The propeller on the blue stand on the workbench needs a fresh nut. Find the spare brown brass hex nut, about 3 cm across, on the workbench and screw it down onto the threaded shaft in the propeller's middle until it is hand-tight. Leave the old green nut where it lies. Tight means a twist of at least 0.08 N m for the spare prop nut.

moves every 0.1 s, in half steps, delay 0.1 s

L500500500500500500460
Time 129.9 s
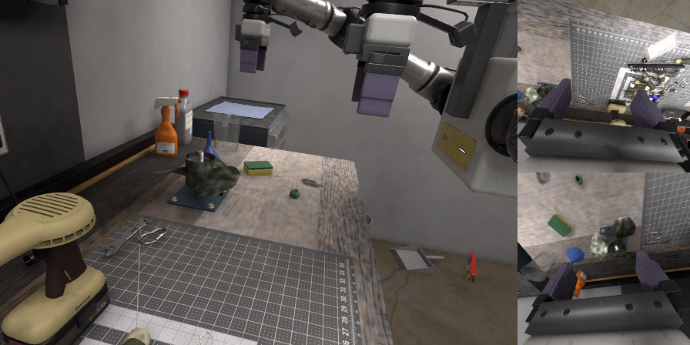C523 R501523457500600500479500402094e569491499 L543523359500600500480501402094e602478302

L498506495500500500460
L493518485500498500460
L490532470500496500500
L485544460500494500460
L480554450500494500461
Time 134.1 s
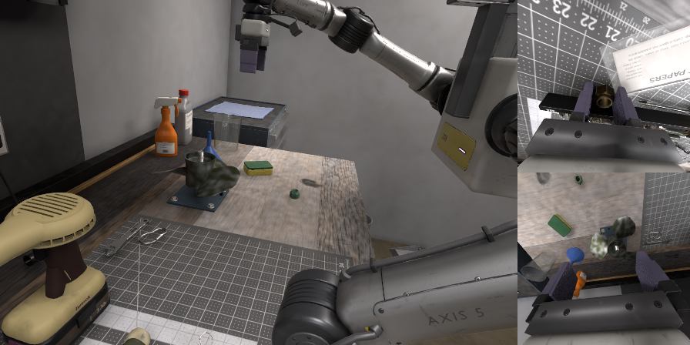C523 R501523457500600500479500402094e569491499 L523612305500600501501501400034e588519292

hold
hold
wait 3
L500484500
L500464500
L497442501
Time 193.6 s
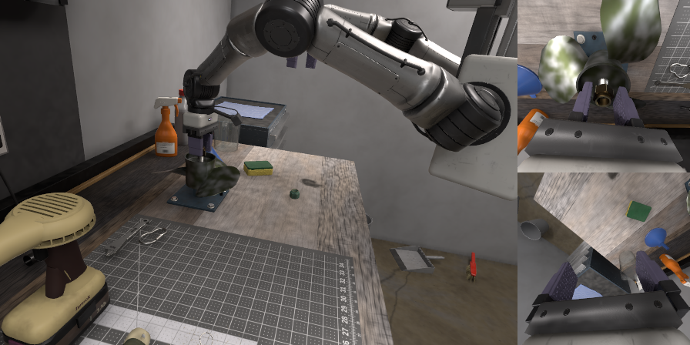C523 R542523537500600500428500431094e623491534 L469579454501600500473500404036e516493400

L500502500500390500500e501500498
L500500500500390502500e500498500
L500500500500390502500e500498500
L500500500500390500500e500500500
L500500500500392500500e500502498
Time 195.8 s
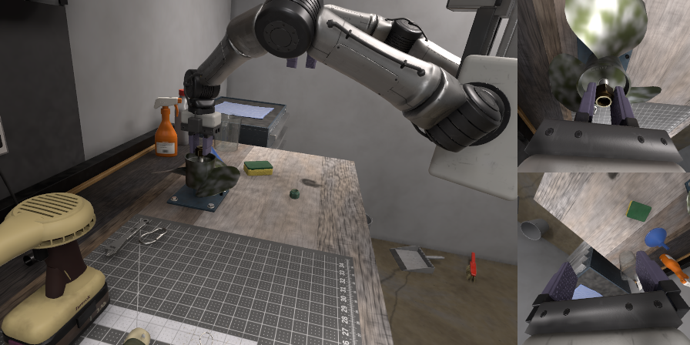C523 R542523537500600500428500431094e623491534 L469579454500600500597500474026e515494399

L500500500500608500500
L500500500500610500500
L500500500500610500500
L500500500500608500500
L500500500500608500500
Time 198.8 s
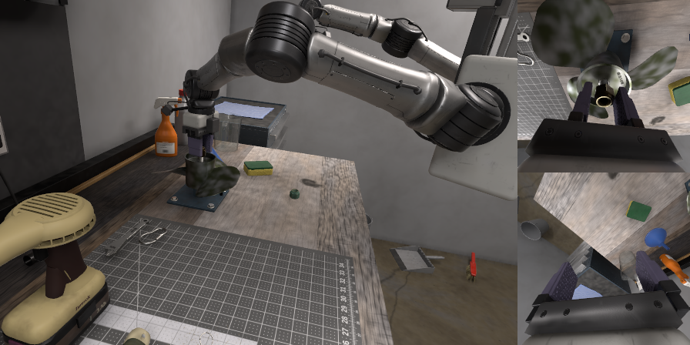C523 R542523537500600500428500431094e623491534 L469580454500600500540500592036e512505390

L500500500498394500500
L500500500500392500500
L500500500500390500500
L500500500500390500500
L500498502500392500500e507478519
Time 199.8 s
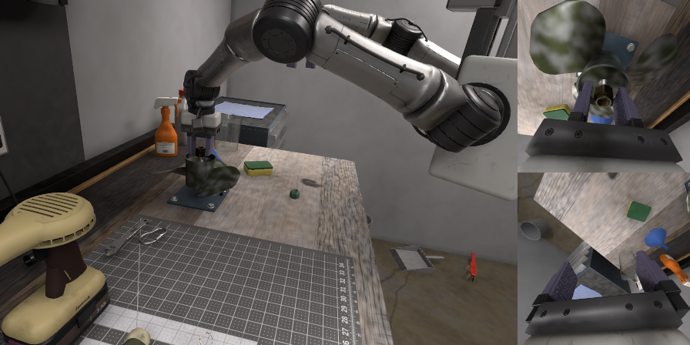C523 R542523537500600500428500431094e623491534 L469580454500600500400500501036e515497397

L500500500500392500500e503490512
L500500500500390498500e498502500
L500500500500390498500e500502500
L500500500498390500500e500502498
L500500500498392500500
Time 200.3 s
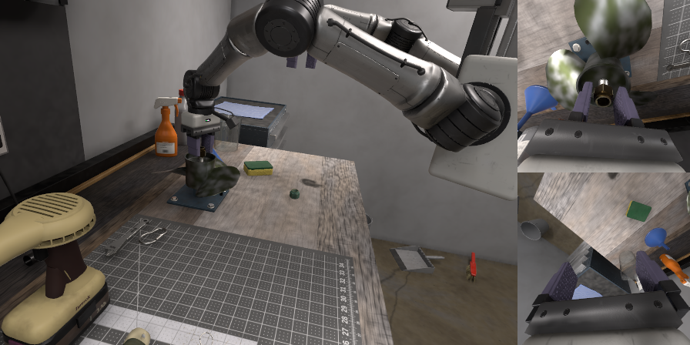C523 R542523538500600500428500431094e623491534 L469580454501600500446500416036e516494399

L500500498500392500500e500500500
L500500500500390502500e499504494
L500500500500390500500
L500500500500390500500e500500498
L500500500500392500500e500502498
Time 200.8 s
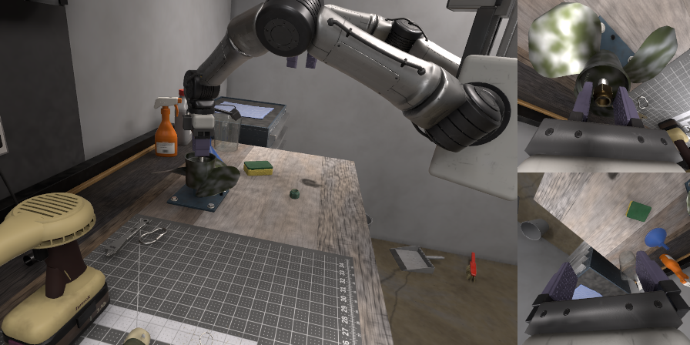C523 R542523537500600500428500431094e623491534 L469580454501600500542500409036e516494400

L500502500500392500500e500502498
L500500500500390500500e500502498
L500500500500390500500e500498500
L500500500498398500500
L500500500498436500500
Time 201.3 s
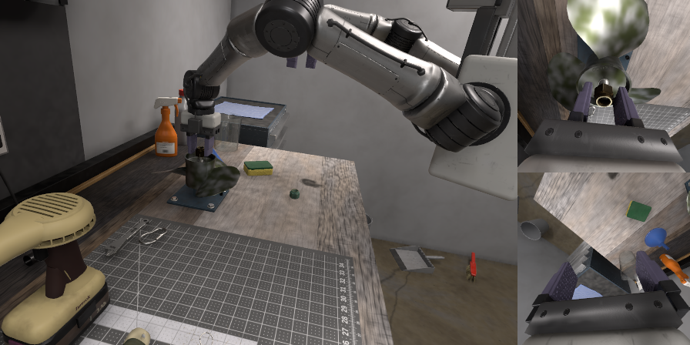C523 R542523537500600500428500431094e623491534 L469580454501600500599499487036e516494399

L500500502500476500500
hold
L500500498500502500485
hold
L500498500
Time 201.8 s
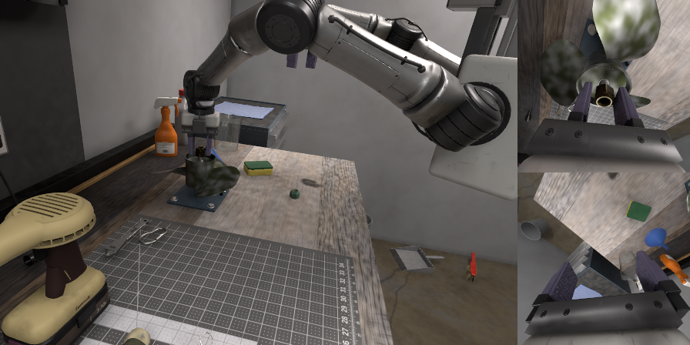C523 R542523537500600500428500431094e623491534 L469580454501600500600499505036e516493401

hold
hold
hold
hold
hold
L500500500500544500500
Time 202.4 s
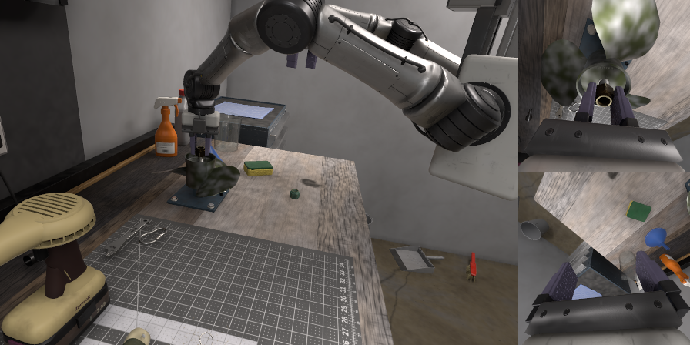C523 R542523537500600500428500431094e623491534 L469580454501600500600499505026e516493401

L500500500500588500500
L500500500500606500500
L500500500502608500500
L500500500502610500500
L500500500500610500500
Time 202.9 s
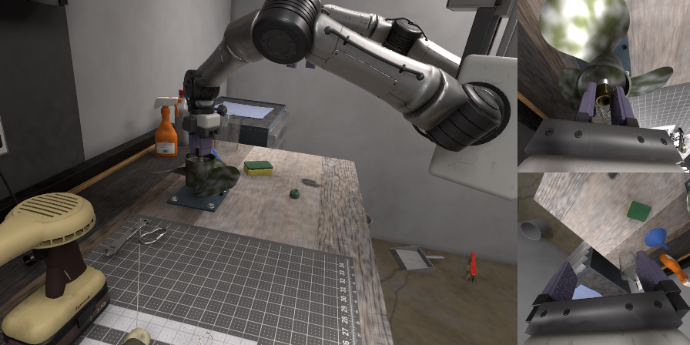C523 R542523538500600500428500431094e623491534 L469580454500600500572500431026e514497396

L500500500500610500500
L500500500502610500500
L502500500500608498500
L502500500500608498500
L502500500500608498500
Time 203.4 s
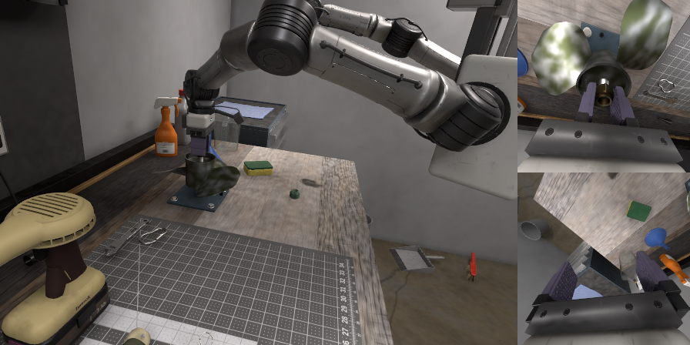C523 R542523538500600500428500431094e623491534 L469580454500600500480500402026e513502393

L501500498500610498500e500502498
L501500498500610498500
L501500498500610498500e500502500
L501500498500608498500e501496504
L500500498500608498500
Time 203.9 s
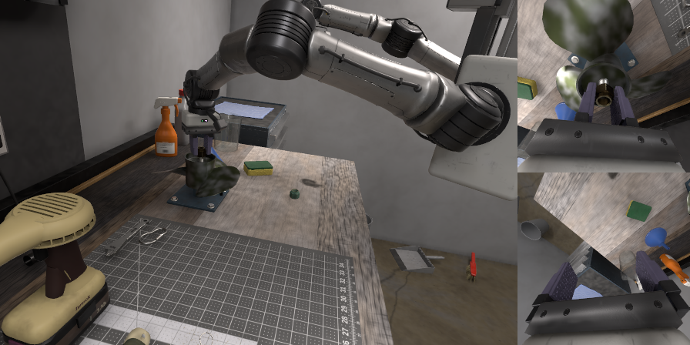C523 R542523538500600500428500431094e623491534 L469580454500600500407500464026e512504391

L500500498500610498500e500504498
L500500498500610500500e500498502
L500500498500610500500
L500500498498608500500e500498502
L500500498500608500500e501494504
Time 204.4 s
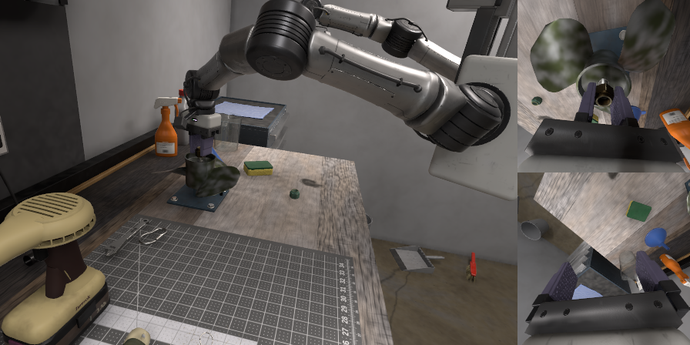C523 R542523538500600500428500431094e623491534 L469580454500600500420500560026e512504391

L498500499500608500500
L498500499498610500500e500500502
L498500499500610500500
L498500499500610500500e498506499
L498500499500602500510
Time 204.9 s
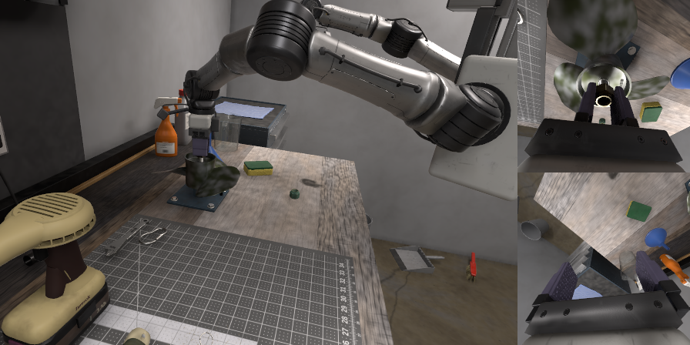C523 R542523538500600500428500431094e623491534 L469580454500600500508500600026e512504391

L498500499500564500500
L498500500500524500500
L500500500500504500500
L500500500500492500500
L500500500500454500500
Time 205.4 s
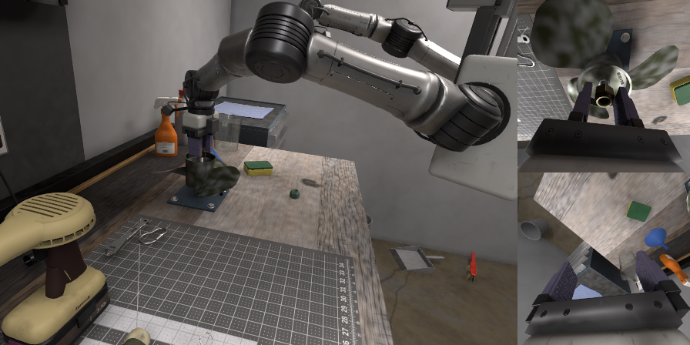C523 R542523537500600500428500431094e623491534 L469580454500600500545500589036e512505390

L500500500500416500500
L500500502500396500500
L500500502500390500500
L500500500498390500500
L500500498500390500500
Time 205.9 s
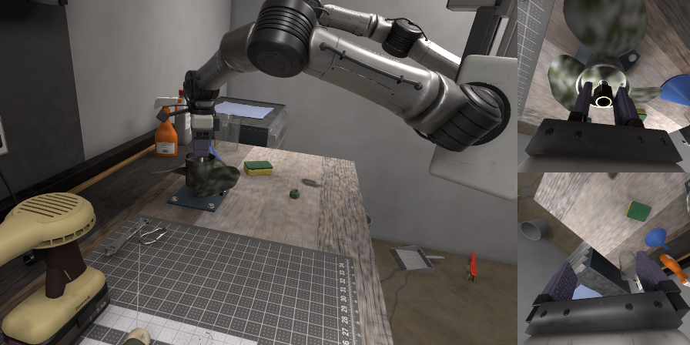C523 R542523537500600500428500431094e623491534 L469580454500600500466500594036e513503392

L500500500500392500500
L500500500500392500500e507478519
L500500500500390500500
L500498500500390500500
L500500500500390500500
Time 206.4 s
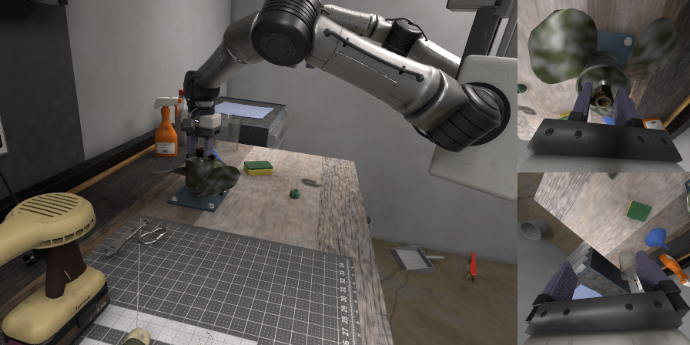C523 R542523538500600500428500431094e623491534 L469580454500600500402500521036e514498396

L500500500498392500500
L500500500500390500500e505488513
L500500500500392500500e501496504
L500500498500392500500e500498502
L500500500500390500500e500502498
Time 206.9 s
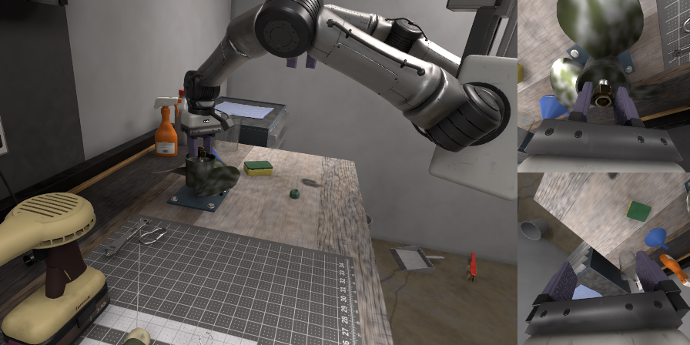C523 R542523537500600500428500431094e623491534 L469580454500600500430500429036e516494399

L500500502500390500500
L502502500500390500500e500500500
L500500500500392500500
L500500498500392500500e500502498
L500498500500392500500e497504497
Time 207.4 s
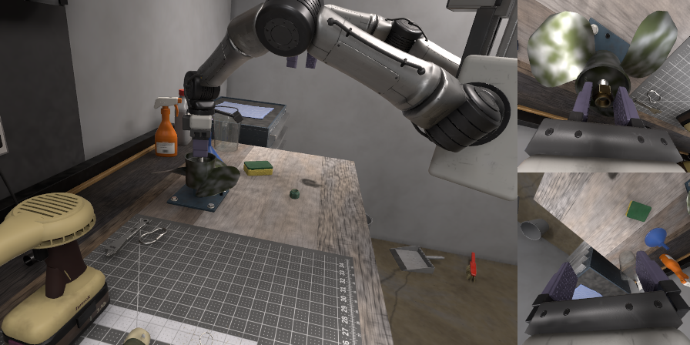C523 R542523537500600500428500431094e623491534 L469580454500600500523500403036e516494400

L500500500500390500500e500502498
L500500500500390500500e500500500
L500500500500390500500e500500500
L500500500500392500500e500500500
L500500500500398500500
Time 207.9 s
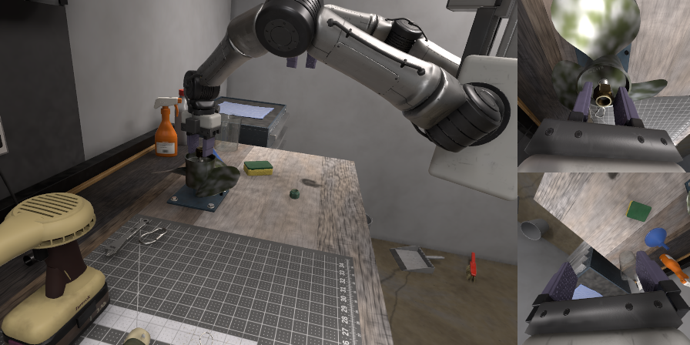C523 R542523537500600500428500431094e623491534 L469580454501600500595500467036e516494399

L500500500500436500500
L500500502500476500500
L500500500
L500500500500500500485
hold
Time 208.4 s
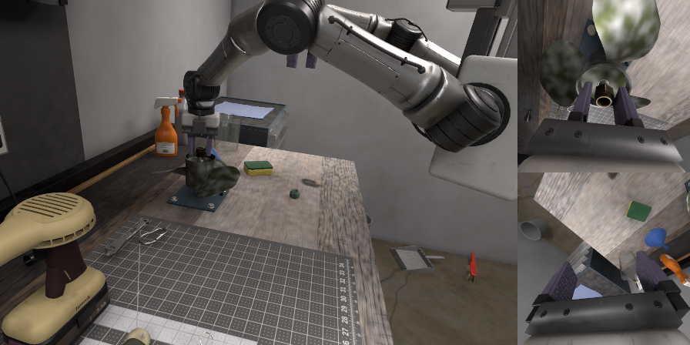C523 R542523537500600500428500431094e623491534 L469580454501600500600499506036e516493401

hold
hold
hold
hold
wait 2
L500500500500544500500
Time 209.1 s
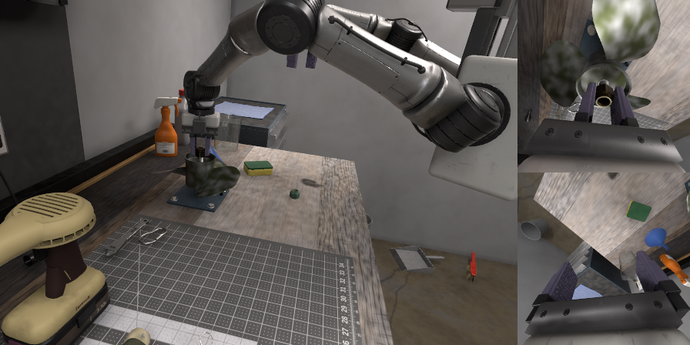C523 R542523537500600500428500431094e623491534 L469580454501600500600499506026e516493401

L500500500500590500500
L500500500500608500500
L500500500500608500500
L500500500500608500500
L500500500500608500500
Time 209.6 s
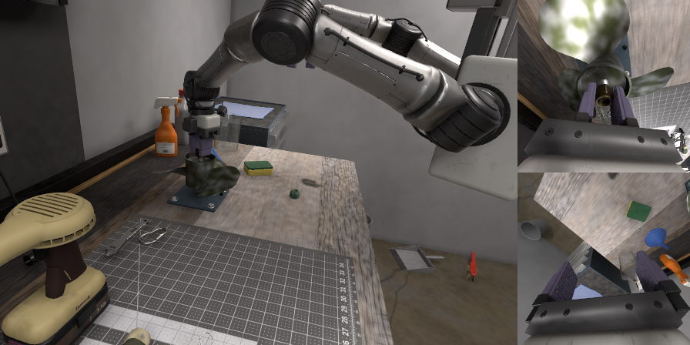C523 R542523537500600500428500431094e623491534 L469580454500600500572500431026e514497396

L500500500500610500500
L500500500500610500500
L500500500500608500500
L500500500500608500500
L500500500500610500500
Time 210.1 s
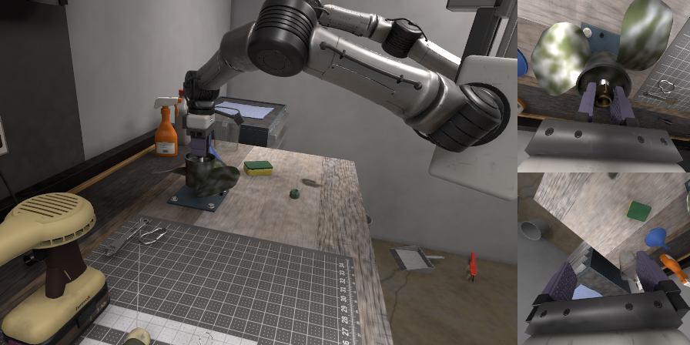C523 R542523538500600500428500431094e623491534 L469580454500600500480500402026e513502393

L500500498500610500500e500500498
L500500498500610500500
L500500498500608500500e500500498
L500500498500608498500e501496504
L500500498500610498500
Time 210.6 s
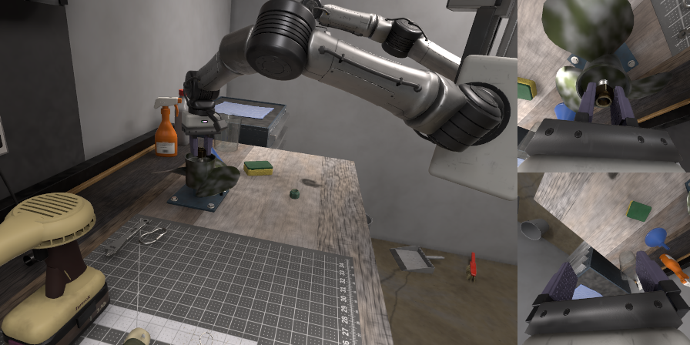C523 R542523538500600500428500431094e623491534 L469580454500600500407500464026e512504391

L500500498500610500500e500500500
L500500498500610500500
L500500498500608500500e499504496
L500500498500608500500e501494504
L500500498500608498500
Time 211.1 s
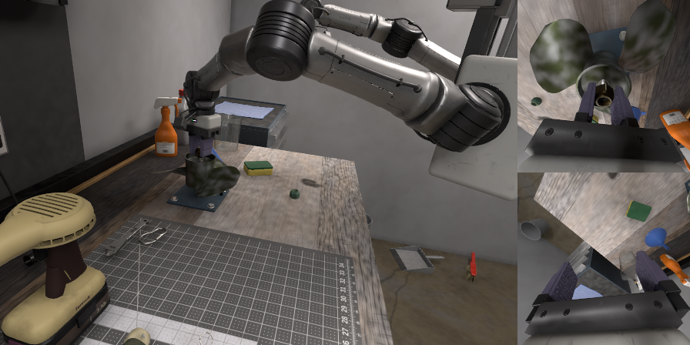C523 R542523538500600500428500431094e623491534 L469580454500600500420500560026e512504391

L500500498500610500500e500502498
L500500498500610500500e500496502
L500500498500610500500
L498500499500610500500
L498500499500602500510
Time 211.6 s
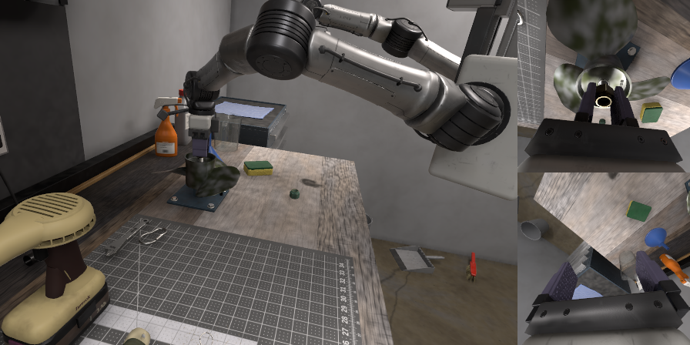C523 R542523538500600500428500431094e623491534 L469580454500600500508500600026e512504391

L498500499500564500500
L498500500500524500500
hold
hold
L500498500
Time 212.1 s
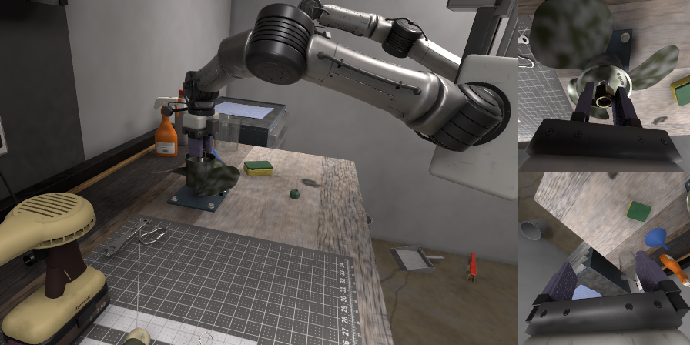C523 R542523537500600500428500431094e623491534 L469580454500600500546500589036e512506390

L502500500500492500500
L502500500500454500500e505478513
L500500500500414500500
L499498502500394500500e508472523
L500500500500392498500
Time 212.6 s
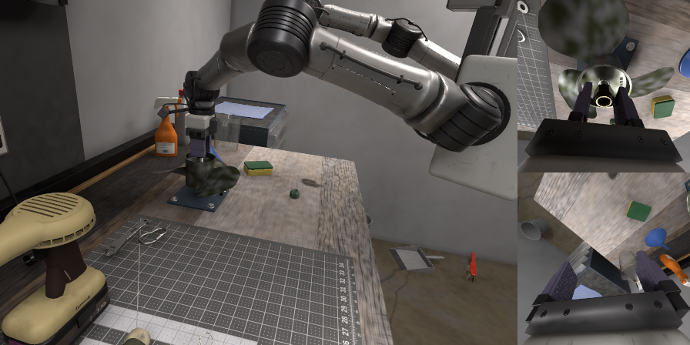C523 R542523538500600500428500431094e623491534 L469580454500600500505500600036e513503392

L500498500498392500500
L500500498498392500500
L500500500500390500500
L500500500500390500500
L500500500500390500500
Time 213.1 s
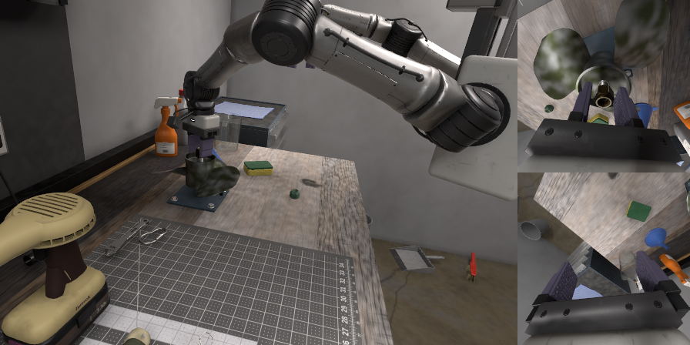C523 R542523537500600500428500431094e623491534 L469580454500600500418500558036e514498396

L500500500500392500500
L500500500500392500500
L500500500500390500500e501496504
L500500500500390500500e498502499
L502500500498392500500e498502500
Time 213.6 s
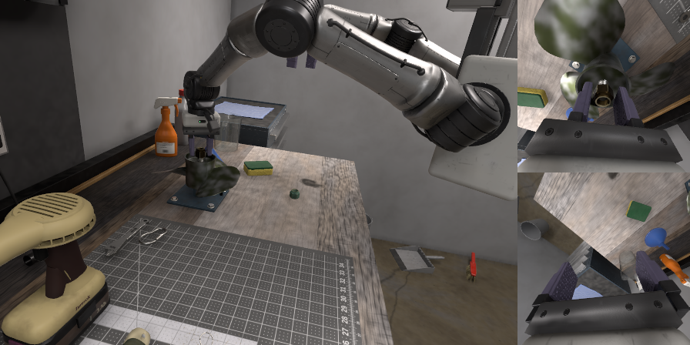C523 R542523538500600500428500431094e623491534 L469580454500600500408500462036e516494400

L500500500498392500500e500502498
L500502500500390500500
L500500500500390500500e500502498
L500498500500390500500
L500500500500390500500e499502496
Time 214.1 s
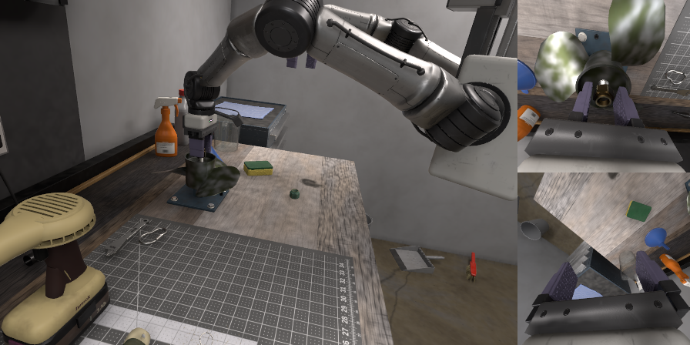C523 R542523538500600500428500431094e623491534 L469580454500600500483500402036e516494400

L500500500500392502500e499504494
L500502500500392500500e500502498
L500500500500390500500e500502498
L500498500500390500500
L500500500500390500500e500498502
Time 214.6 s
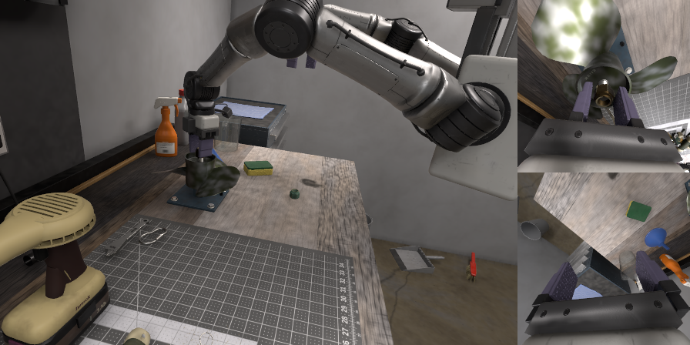C523 R542523537500600500428500431094e623491534 L469580454500600500574500433036e515495399

L500500500500390500500
L500502500500398500500e502494508
L500498500500436500500
L500500500498476500500
hold
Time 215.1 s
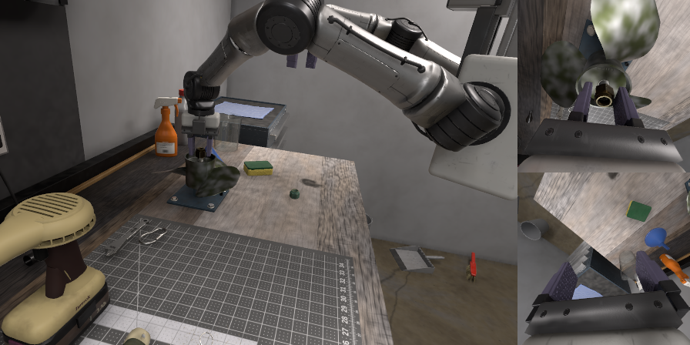C523 R542523538500600500428500431094e623491534 L469580454501600500600499504036e516493401

L500500500500500500485
hold
hold
hold
hold
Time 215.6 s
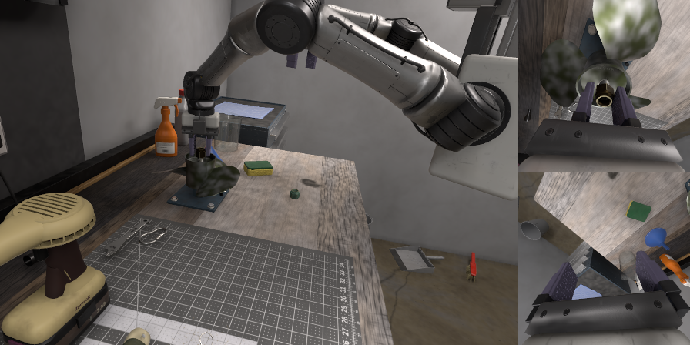C523 R542523537500600500428500431094e623491534 L469580454501600500600499506027e516493401

hold
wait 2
L500500500500546500500
L500500500500590500500
L500500500500608500500
L500500500500608500500
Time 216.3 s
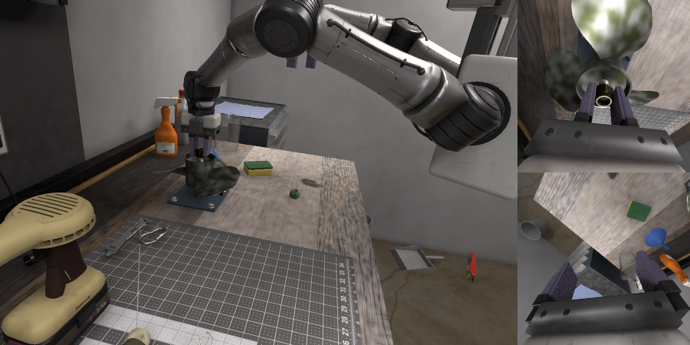C523 R542523537500600500428500431094e623491534 L469580454500600500596500474026e515495399

L500500500500610500500
L500500500500610500500
L500500500502608500500
L500500500500608500500
L502500500500608500500
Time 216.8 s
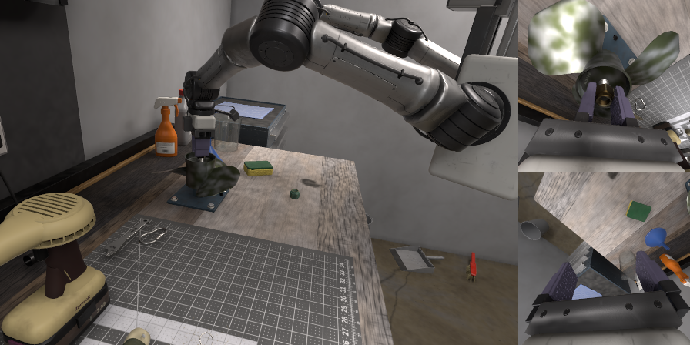C523 R542523538500600500428500431094e623491534 L469580454500600500530500405026e513500394

L502500500500610498500
L502500500500610498500
L501500498500610498500e501500498
L501500498500610498500
L501500498500608498500e500498502
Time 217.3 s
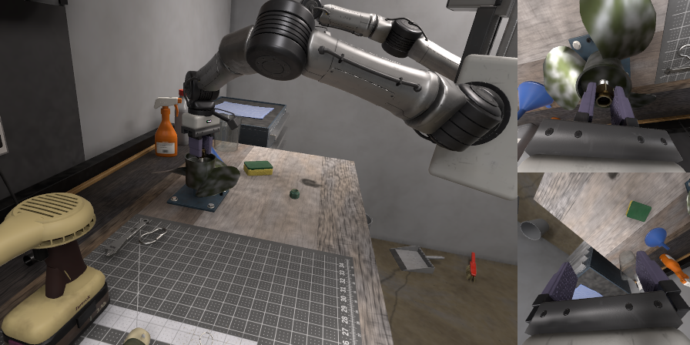C523 R542523538500600500428500431094e623491534 L469580454500600500435500424026e512504392

L500500498500608498500
L500500498500610498500e500504498
L500500498500610500500e501494504
L500500498500610500500
L500500498500608500500e500502498
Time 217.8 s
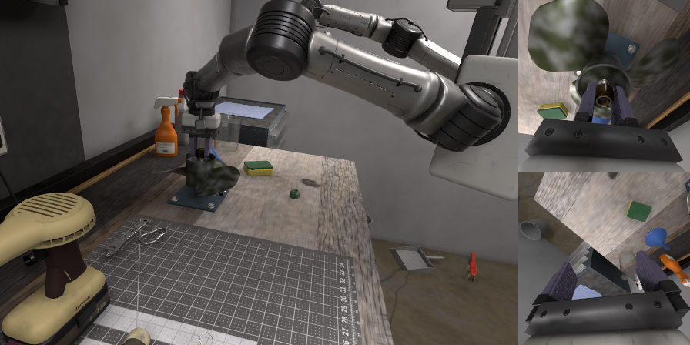C523 R542523538500600500428500431094e623491534 L469581454500600500400500504026e512504392

L500500498500608500500e501496504
L500500498498608500500
L498500499498610500500
L498500499500610500500e500498502
L498500499500610500500
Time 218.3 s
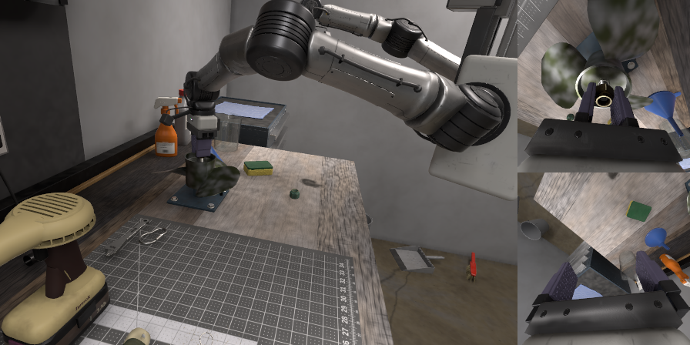C523 R542523538500600500428500431094e623491534 L469581454500600500450500586026e512505391

L498500499500608500500e500498502
L498500499500600500510e501496504
L498500499500564500500
L498500499500524500500
hold
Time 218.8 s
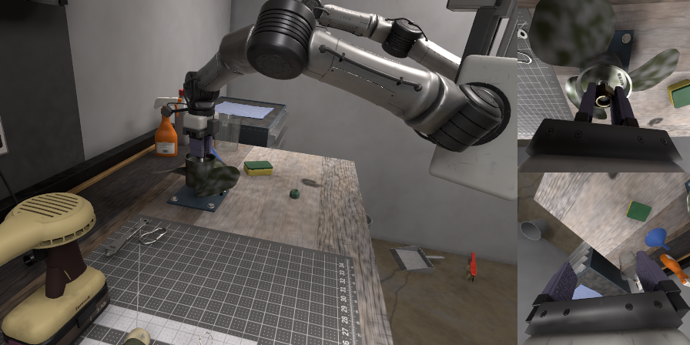C523 R542523537500600500428500431094e623491534 L469581454500600500541500591026e512504391

L500500502500492500500
L500500502498456500500
L500500500498416500500
L500498500500394500500
L500500500500390500500
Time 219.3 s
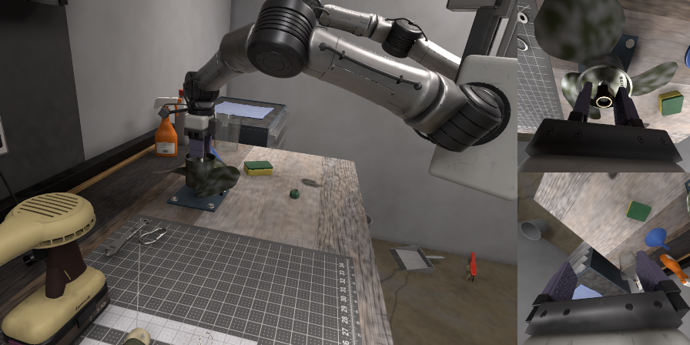C523 R542523538500600500428500431094e623491534 L469581454500600500515500599036e513502393

L500500500500390500500
L500500500500392500500e507476521
L500500500500392500500
L500500502498390500500
L502500500498390500500
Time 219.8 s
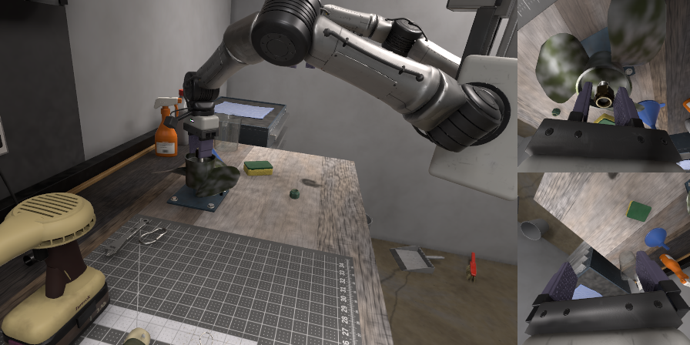C523 R542523537500600500428500431094e623491534 L469581454501600500425500566036e514497397

L500500500500392500500
L500500500500392500500e504492507
L500500500500390500500e500502498
L500500500500390500500e500502498
L500500500500390500500e500500498
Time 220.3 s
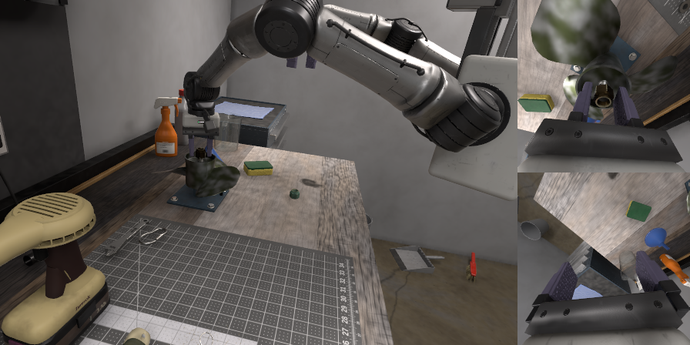C523 R542523537500600500428500431094e623491534 L469581454500600500402500481036e515495400

L500500500498392500500e500502498
L500500500498392500500
L500500500500390500500e500502498
L500498500500390502500
L500502498500390500500e500500498
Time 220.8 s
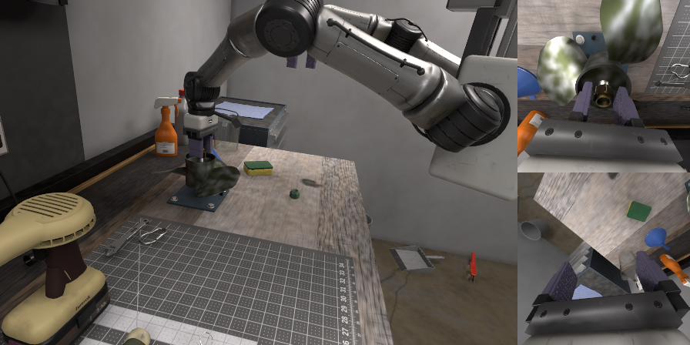C523 R542523538500600500428500431094e623491534 L469580454500600500473500404036e516494400

L500500500500392500500e500500500
L500500500500392500500e500502498
L500498500500392500500e500500498
L500500500500390500500e500498500
L500502500500390500500e500502498
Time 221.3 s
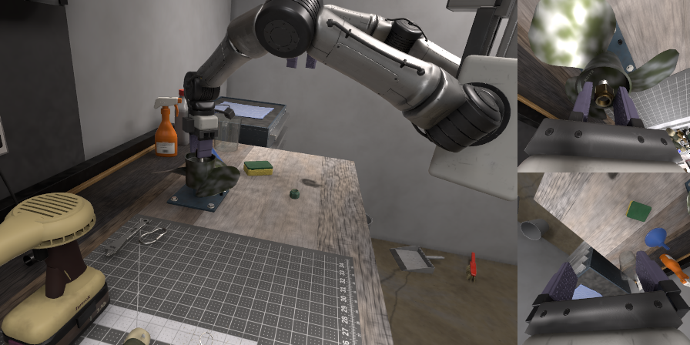C523 R542523537500600500428500431094e623491534 L469580454500600500567500426036e516494400

L500500500500390500500
L500500500500398500500e504492507
L500498502498436500500
L500500500498476500500
hold
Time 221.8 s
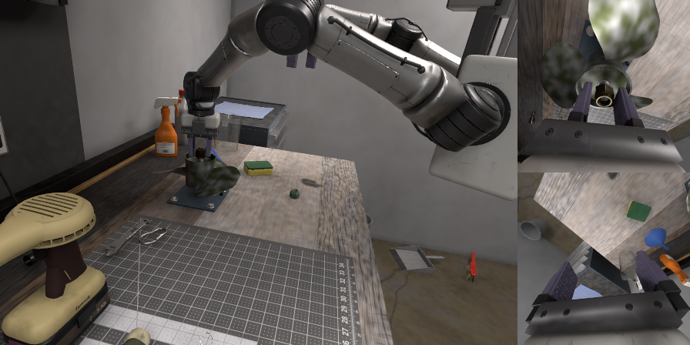C523 R542523537500600500428500431094e623491534 L469581454501600500600499504036e516493401

L500500498500500500485
hold
L500500500
hold
hold
